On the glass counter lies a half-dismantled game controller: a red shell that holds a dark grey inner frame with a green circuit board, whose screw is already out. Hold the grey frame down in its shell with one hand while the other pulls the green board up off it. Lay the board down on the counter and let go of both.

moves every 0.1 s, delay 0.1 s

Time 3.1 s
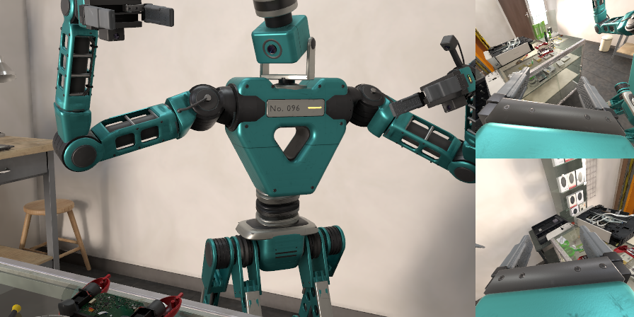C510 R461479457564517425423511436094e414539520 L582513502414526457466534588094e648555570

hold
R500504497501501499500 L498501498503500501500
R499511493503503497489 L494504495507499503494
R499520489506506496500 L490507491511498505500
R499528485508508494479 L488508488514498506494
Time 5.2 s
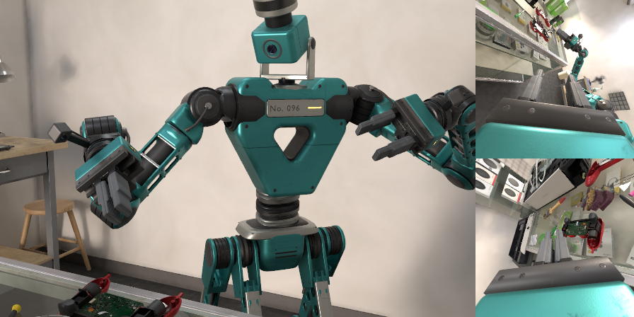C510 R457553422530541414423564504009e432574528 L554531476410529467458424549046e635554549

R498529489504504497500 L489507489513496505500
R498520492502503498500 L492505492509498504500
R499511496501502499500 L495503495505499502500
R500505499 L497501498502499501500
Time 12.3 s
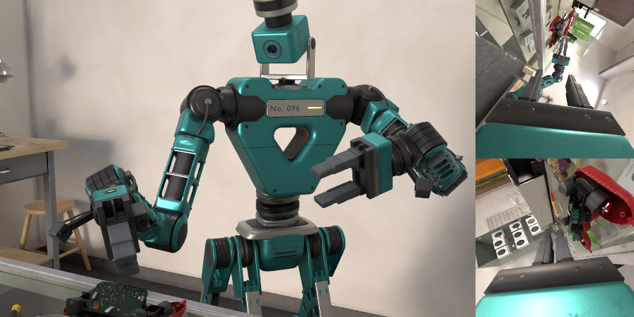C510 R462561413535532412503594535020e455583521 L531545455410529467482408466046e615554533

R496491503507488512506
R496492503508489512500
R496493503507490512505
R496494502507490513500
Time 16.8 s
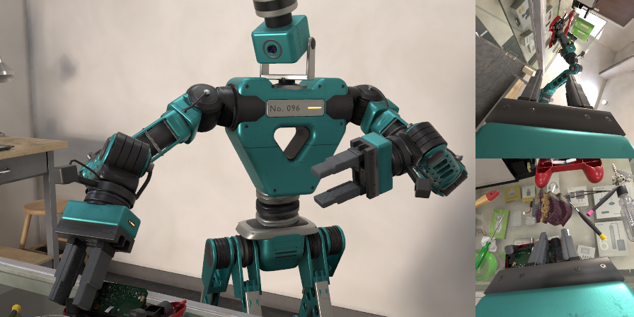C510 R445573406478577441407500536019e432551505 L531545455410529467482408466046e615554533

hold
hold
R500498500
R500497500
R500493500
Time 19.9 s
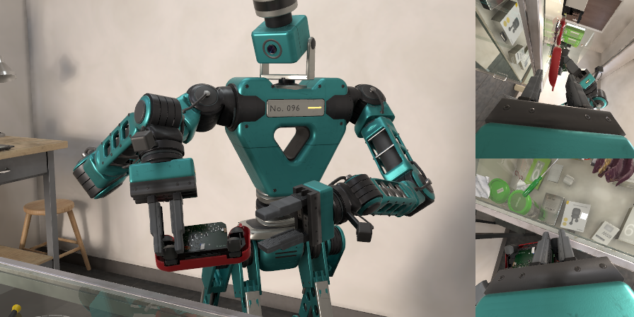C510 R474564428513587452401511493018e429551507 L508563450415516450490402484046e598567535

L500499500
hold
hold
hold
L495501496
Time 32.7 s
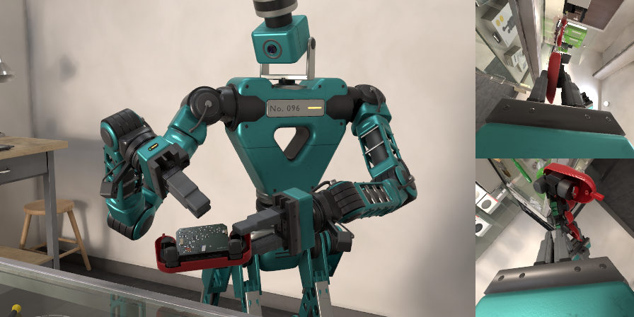C510 R486552446568551447502571571007e440578525 L498565444415517451490402484029e587563531

R503511494500499499500
R504511493
R503508494
R501505495
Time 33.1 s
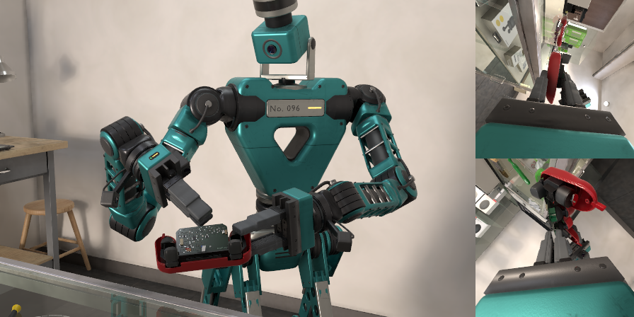C510 R487556444569550448502571571007e442579525 L498565444415517451490402484029e587563531

R501504495
hold
hold
R500500500500500500493
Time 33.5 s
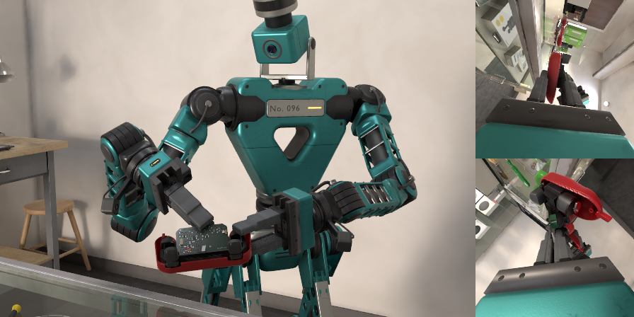C510 R487558442569550448502571571007e442579525 L498565444415517451490402484029e587563531

hold
hold
hold
hold
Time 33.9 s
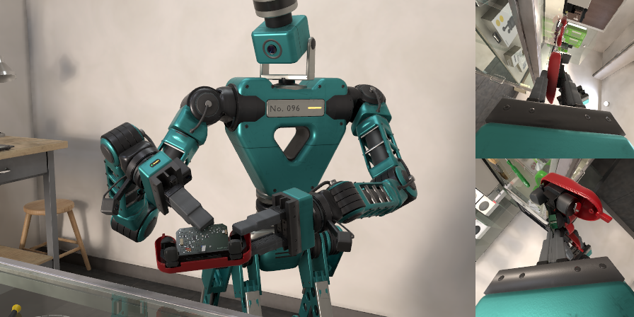C510 R487558442569550448502571571001e442579525 L498565444415517451490402484029e587563531

R500498501495501500500
R500497502489502499500
R500499502485502499500
R499500502484502499500
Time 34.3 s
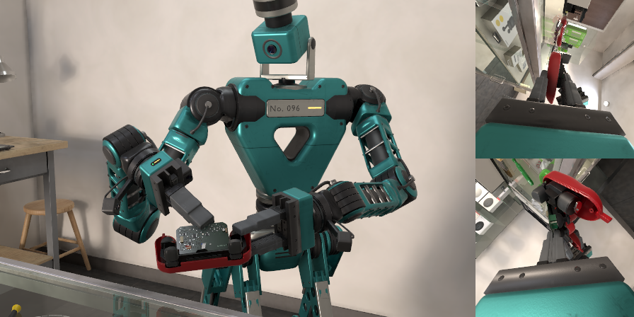C510 R487557443569543442504578562001e444583530 L498564444415517451490402484029e587563531

R500500502484502499500
R500501502484501499500e517514521
R500502502484501499500
R501502503485502498500
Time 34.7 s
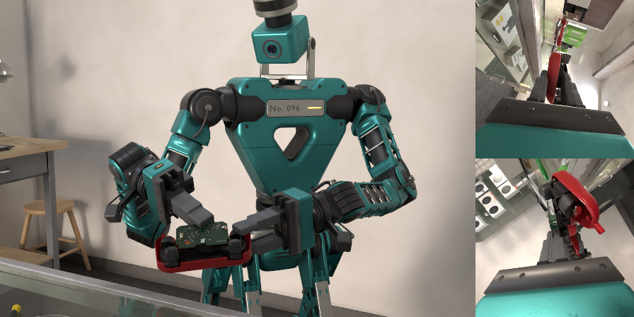C510 R487557443567527431506591541001e451589540 L498564444415517451490402484029e587563531

R500503503485502498500
R500505503486502499500
R500506502490501499500
R500505502493501500500
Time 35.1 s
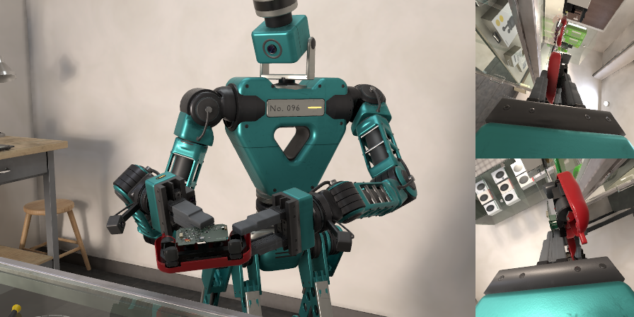C510 R487559445566510425509597520001e457593549 L498565444415517451490402484029e587563531

R500504501
hold
hold
R501502500500499499500
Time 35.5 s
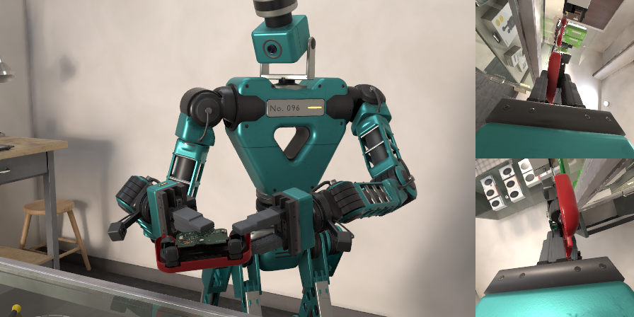C510 R487561445565506424509598516001e459593550 L498564444415517451490402484029e587563531

R501504500499498499500
R500505500
R500505501
R501505501
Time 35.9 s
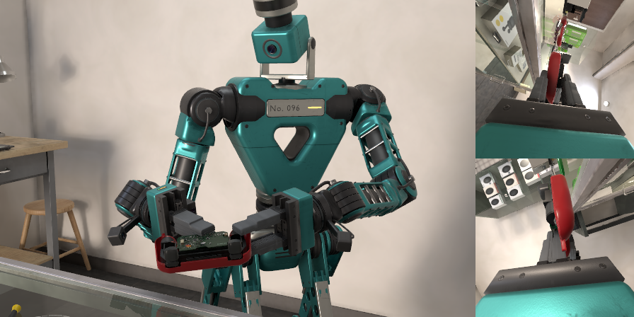C510 R487562445566505425510598515001e459594551 L498565444415517451490402484029e587563531

R501505501
R500504501
R500504501
R501503501
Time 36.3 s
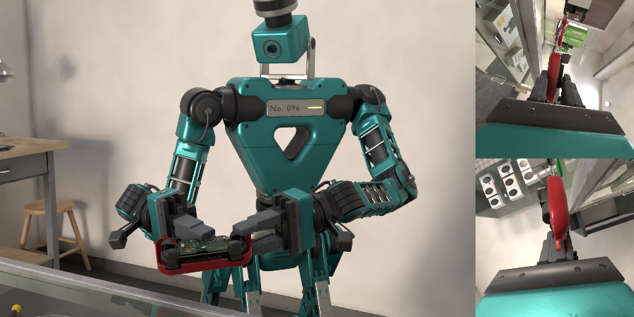C510 R487564445566505425509598515001e459594552 L498564444415517451490402484029e587563531

R501503500
hold
R500502500
hold
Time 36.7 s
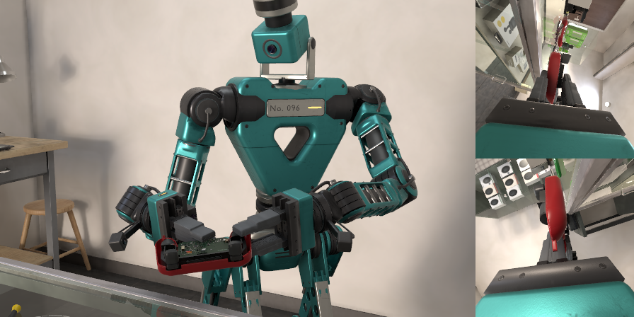C510 R488564445566505425510598515001e460594552 L499565444415518451489402484029e587563531

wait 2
R500502501502500500500
R500503501504499501500
R501503500505499501500
L500497500499500502500
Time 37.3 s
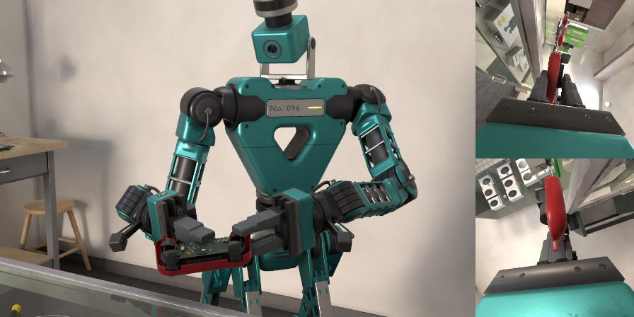C510 R487565445567507426510598518001e459594551 L498565444415518451489402484029e587563531

hold
hold
R500501501500500501500
R500499500498500501500
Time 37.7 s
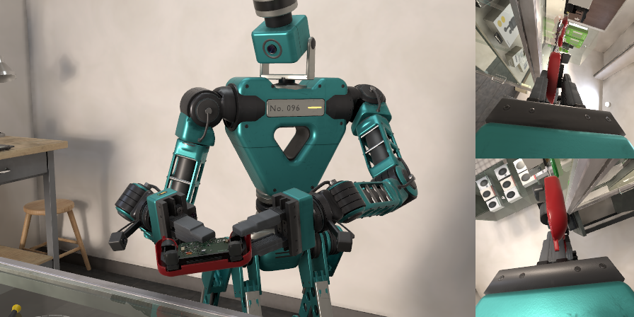C510 R488564445566507426510598518001e459594552 L498565444415518451489402484029e587563531

R500498500498500500500
R500498500499500500500
hold
hold
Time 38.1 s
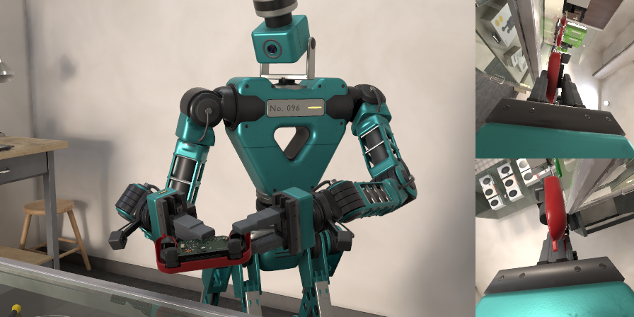C510 R487564445566506425510598516001e459594552 L498564444415516451490402485029e587563531

L500501500
R500499500499500500500
hold
hold
hold
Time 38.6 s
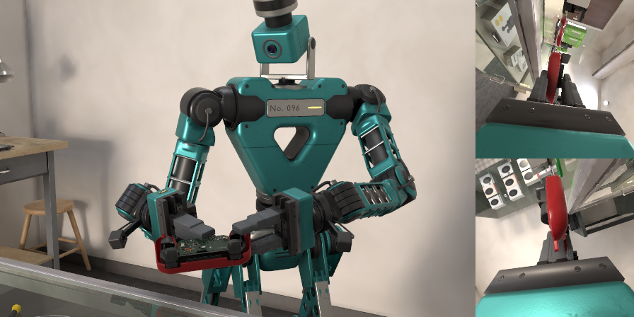C510 R487563445566505425510598515001e459594552 L498564444414516451490402484029e587563532

R500502500502500499500
R500504500503500498500
R501505500503500498500
R501506501504500499500
R501505501504500499500
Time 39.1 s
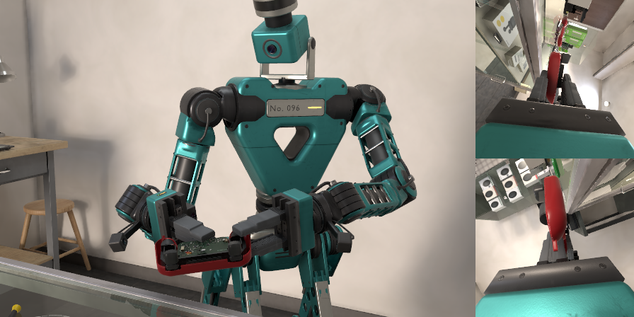C510 R488565445566506425512597519001e459594552 L499565444415518451489402484029e587563531

R501505501503500499500
hold
hold
R500502501500500501500
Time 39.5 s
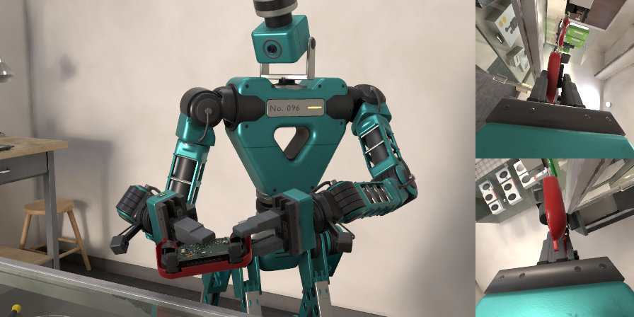C510 R488565445566506425514597520001e460594552 L499565444415519451488402484029e587563531

R500500500499500502500
R500499500499499502500
R500500500499499501500
R500501500499500501500
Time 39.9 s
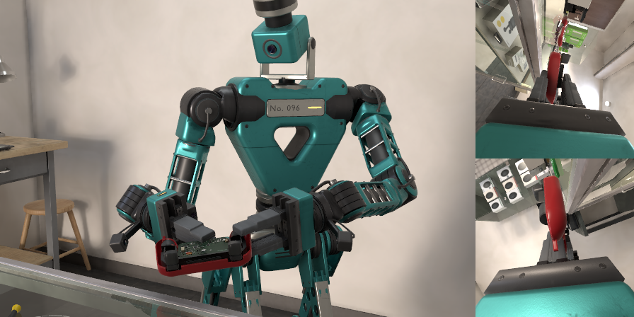C510 R487564445566506425512598518001e459594552 L498565444415517451489402484029e587563531

hold
hold
R500500500
R500498500
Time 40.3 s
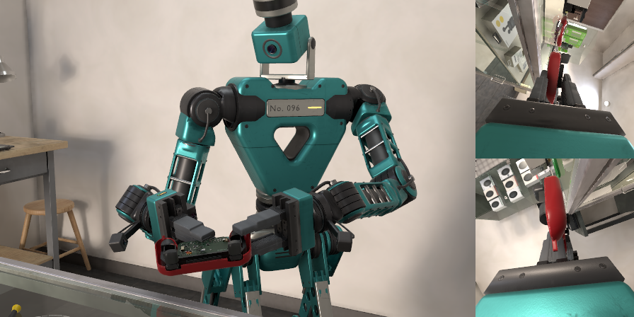C510 R487564445566505425512598517001e459594552 L498565444415517451490402484029e587563531

R500496499
R499494499
R499491499
R499489498
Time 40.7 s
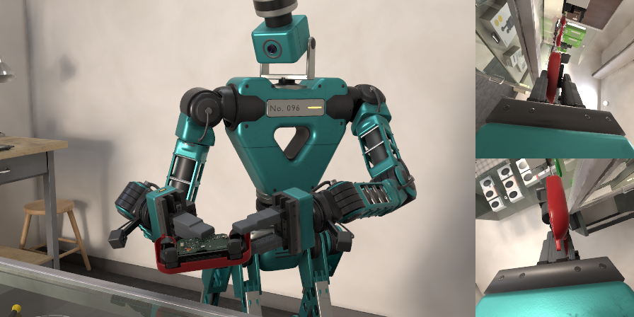C510 R487562445566506425511598517001e458593550 L498564444415516451490402485029e586563532

R498486497
R498482497
R498482497
R498485497
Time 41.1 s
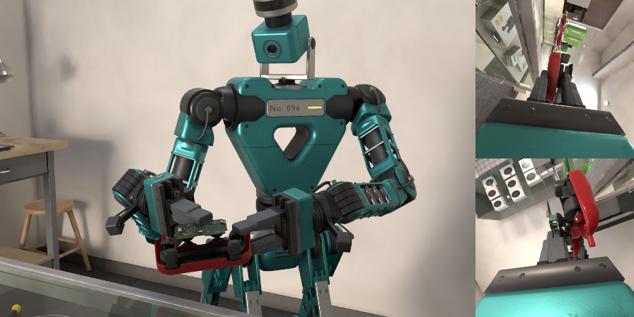C510 R486555443566506425511598518001e456592546 L498564444414516451490402484029e587563532

R499490498
R499495499
R500498500
R500499500
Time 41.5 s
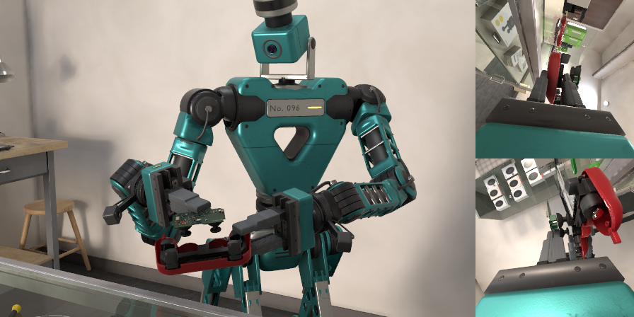C510 R486552443566506425511598517001e455591544 L498565444415516451490402484029e587563532

hold
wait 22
R489499498504503500500
R477498495507506499500
R468498493510509499500
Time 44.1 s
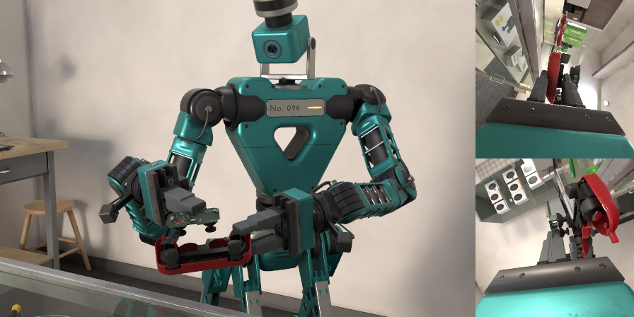C510 R481551442563509423513597522001e452590543 L498564444415516451490402484029e587563532

R463500493513511499500e486493491
R461501493514511499500
R463503493514511500500
R464505493514512500500
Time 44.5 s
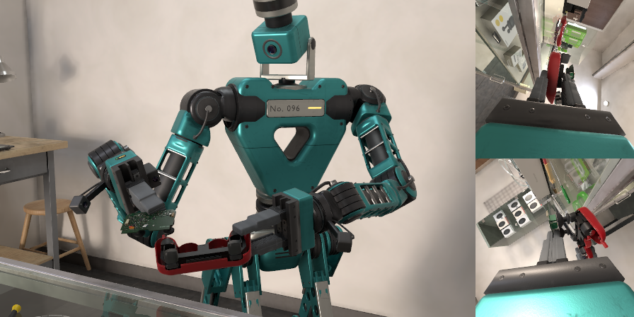C510 R464552439550526417519590539001e445587539 L498565444415516451490402484029e587564531

R465505494514512499500
R466507494513511499500
R466509494513511499500
R466512495514512500500
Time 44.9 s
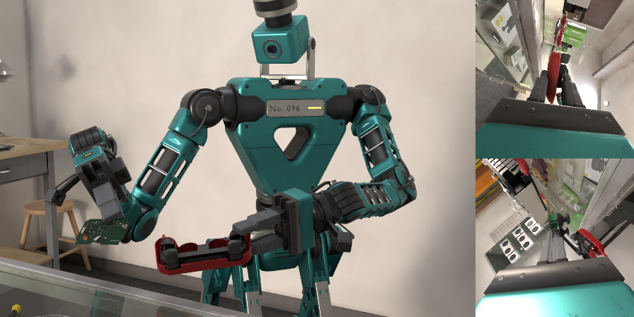C510 R449555436535543417529580553001e438582535 L498564444415516451490402484029e587564531

R467515495514512500500
R469523496513511499500
R473530497511510499500
R483530498507506500500
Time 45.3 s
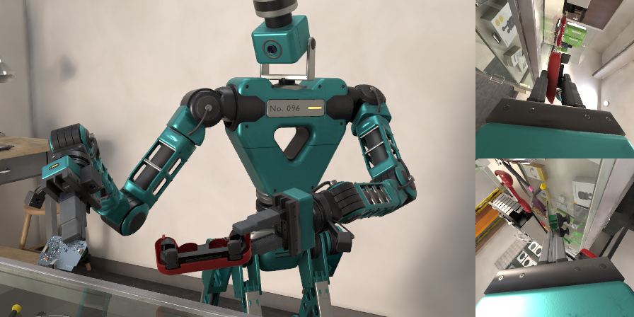C510 R435565434522558422540568562001e434578534 L498565444415516451490402484029e587564531

R493526499503502501500
R498518500
R500510500
R500504500
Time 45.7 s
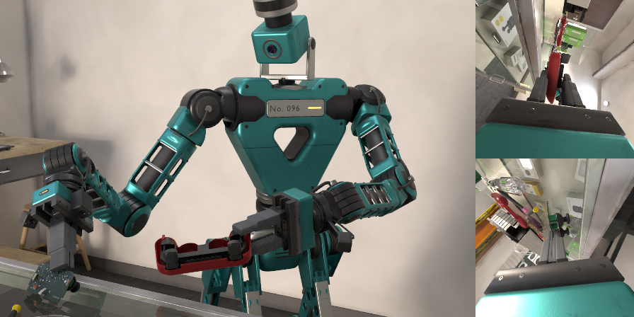C510 R433574434520561423540566563001e436580537 L498565444415516451490402484029e587564531

hold
hold
hold
hold
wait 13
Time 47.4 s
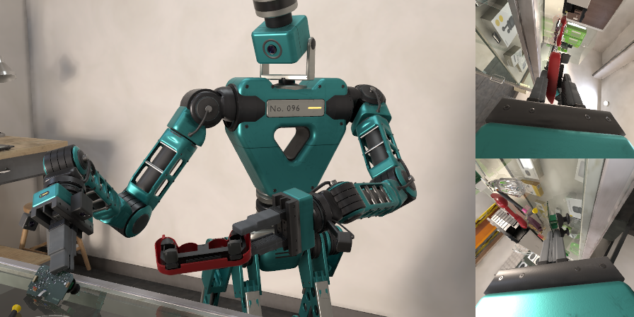C510 R433574434520560423540567563001e436580537 L498564444415516451490402484029e587564531

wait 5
R500501500501500499510
R500501500501500499509
R500500500500500500500
hold
R499497502
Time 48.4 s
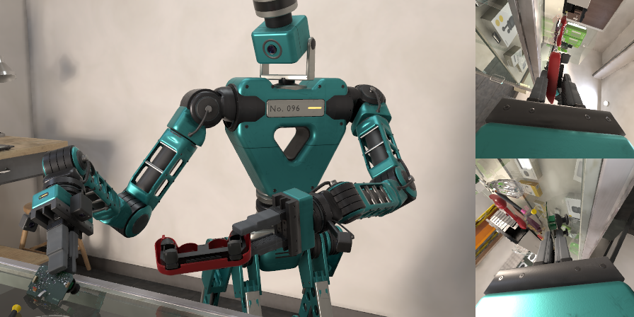C510 R433574434521561423541566563009e436580537 L498565444415516451490402484029e587564531

R498488509
R497477515500499501500
R499469514499496504500
R503468509499493508500
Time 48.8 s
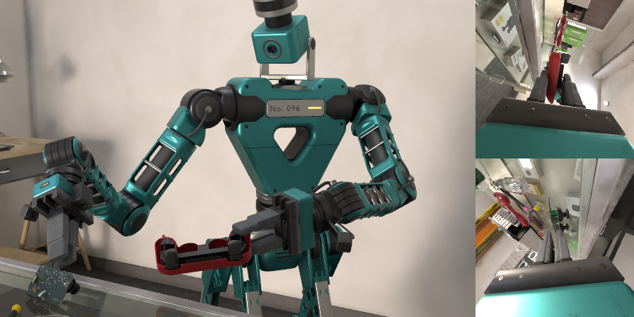C510 R432567439521561423539567564009e432578537 L498564444415516451490402484029e587564531

R507475504499490511500
R510482502498488512510
R510485501498487513500
R510485500498487513520
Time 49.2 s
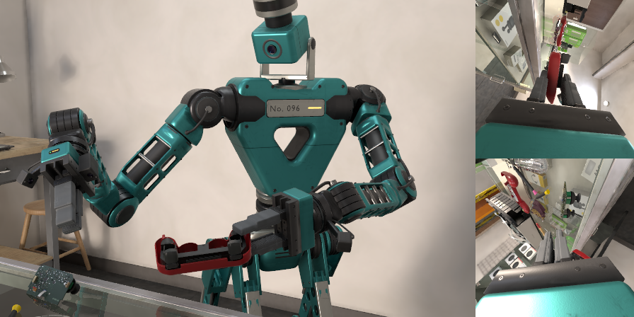C510 R435557441522563425517573566009e426572535 L498565444415516451490402484029e587564531

R511486500498487513500
R511487500498487513530
R511488500498487513500
R511488500498487513500
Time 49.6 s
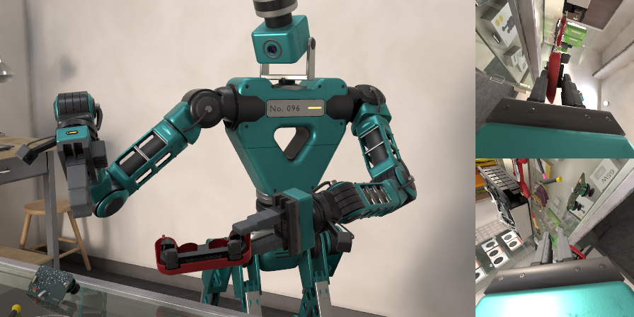C510 R440551440524565428488575565023e421565532 L498564444415516451490402484029e587564531

R511490500499487512500
R511491500499487512500
R512491500499487512500
R512492500499487512500
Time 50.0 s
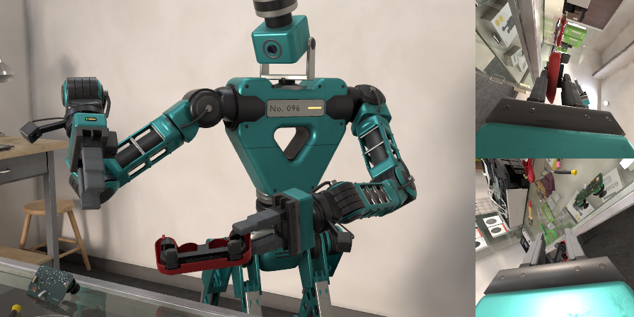C510 R445546440525569432461571558039e417557529 L498565444415516451490402484029e587564531

R512495500499486512500
R513496500499486512500
R514498500500487512500e496484493
R514500500501487512500
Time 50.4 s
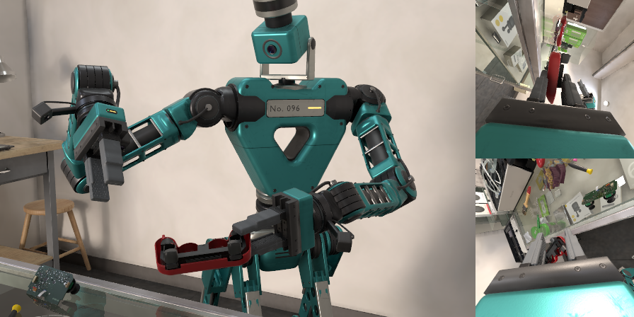C510 R451544440525573437437562546039e415550527 L498564444415516451490402484029e587563532

R514503500501486512500
R515506499501486512500
R516509499502487512500
R516512499502487513500
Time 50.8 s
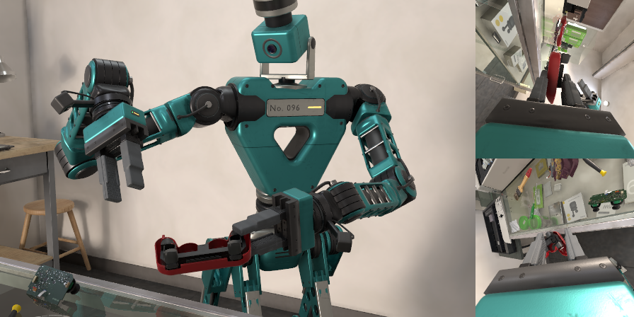C510 R457546440523579443418547532039e412540524 L498565444415516451490402484029e586563532

R517515500502487513500e503490489
R517516499502487512500e509501485
R517515499502486512500
R516511499501486511500
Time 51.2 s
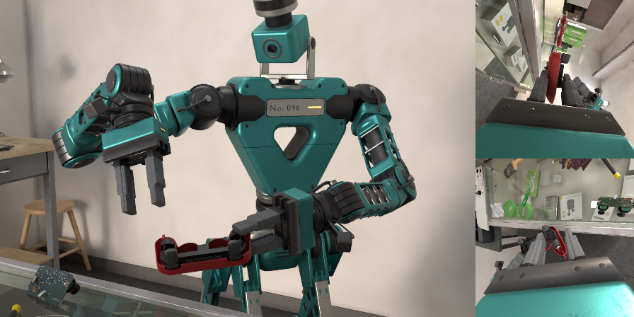C510 R465552440517585450405528515039e415539518 L498565444415516451490402484029e586563532

R514506500501486510500
R512505500500487509500
R509509498500491506500
R506512497500495502500
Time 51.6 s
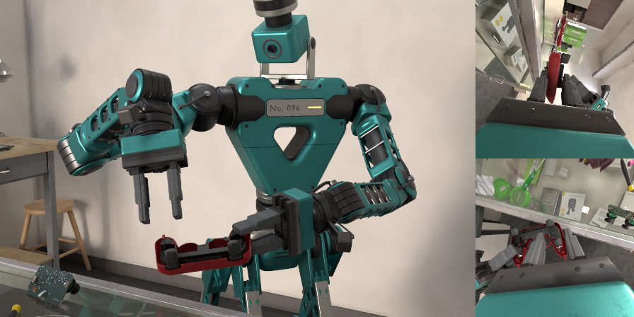C510 R471556439514588454401514496039e420541513 L498564444415516451490402484029e587563532

R502509498
R501505499500500500500
hold
hold
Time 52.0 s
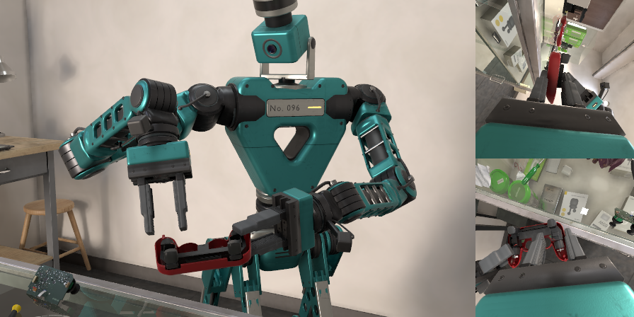C510 R472559438514588455401512493039e420542513 L498564444415516451490402484029e587563532

hold
R500505499
R501510498500499501500
R501511497
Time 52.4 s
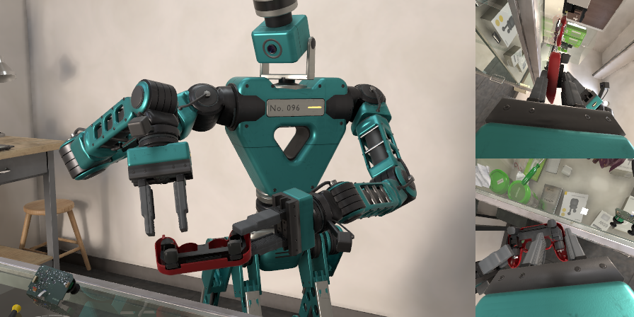C510 R472561438514588455401512493039e420543513 L498564444415516451490402484029e587563532

R501509497
R501507498
R501505499
R500503500
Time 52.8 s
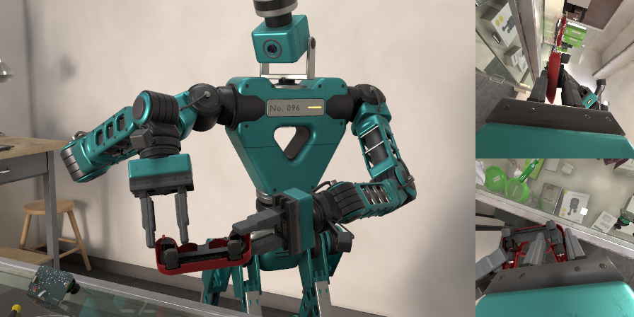C510 R473564437514588455401512492039e420544513 L498565444415516451490402484029e587563532

hold
hold
R500499500500500500461
hold
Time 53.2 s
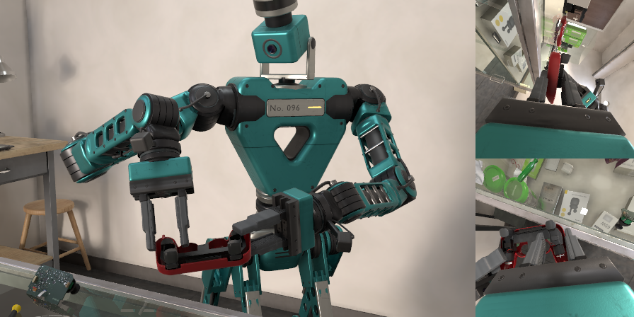C510 R473565437514588455401512492038e420544513 L498565444415516451490402484029e587563532

R500500500
hold
hold
hold
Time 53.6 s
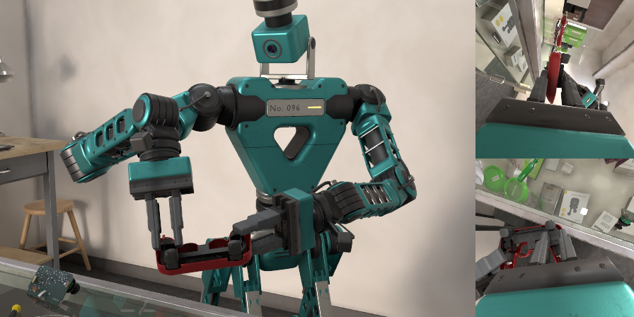C510 R473565437514588455401512492022e420544513 L499565444415516451490402484029e587563532

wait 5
L499499500500500500517
hold
hold
hold
L501501500
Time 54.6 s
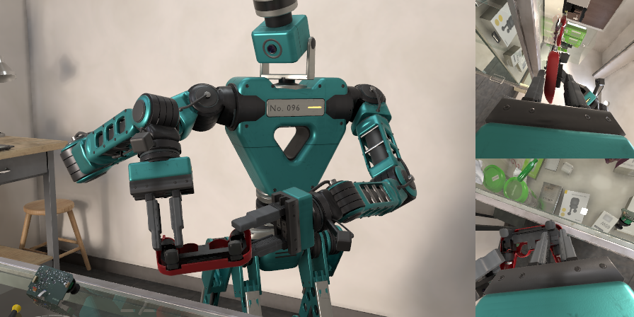C510 R473565437514588455401511492022e420544513 L498564444415516451490402484046e587563531

hold
L504500502
L511498507
R497498498500501500500 L519497512500500500524
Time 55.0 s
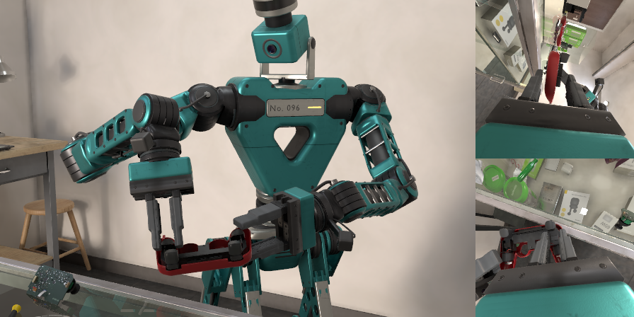C510 R473565437514588455401512492022e420544513 L501564445415516451490402484046e590564532

R490495493499503500500 L527495515
R483489487498506500500 L528494516500500500540
R480478481496511501500 L522496514500500500540
R480474479495515503500 L514498509500500500532
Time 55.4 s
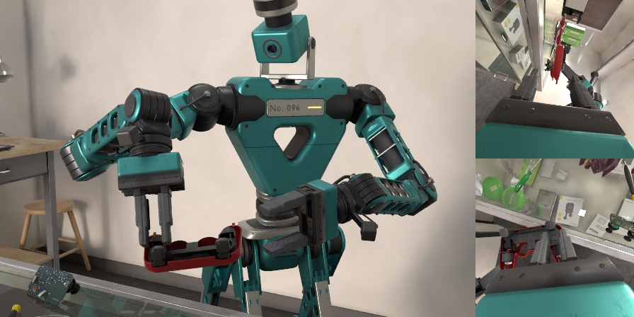C510 R466560431508587451401511502022e421543512 L512562452415517450490402484070e602567537

R480479479496516504500 L506499504
R479489479496517505500
R478499479495517505500
R477509480495517505500
